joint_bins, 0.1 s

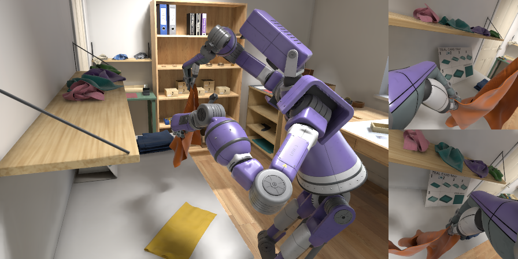R joints 144 28 -84 108 85 -104 97, 465 -49 1246, 2 6 -100, 94 -34 0, 0, tips 14 46 125, 22 51 126, 4 50 126, -12 46 122. L joints 59 52 -25 129 66 -61 67, 472 83 1109, 2 -75 -66, -100 5 -8, 0, tips 10 -40 125, 21 -44 123, 3 -49 126, -13 -47 122. Torso joints 456. Base. Camera 324 1064 1460, 10 -94 -33, -99 -12 2

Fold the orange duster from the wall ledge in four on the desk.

126 131 129 136 127 130 132 0 128 128 128 128 128 128 128 128 128 128 128 128 133 131 127 127 133 122 120 0 128 128 128 128 128 128 128 128 128 128 128 128 128 128 128 128
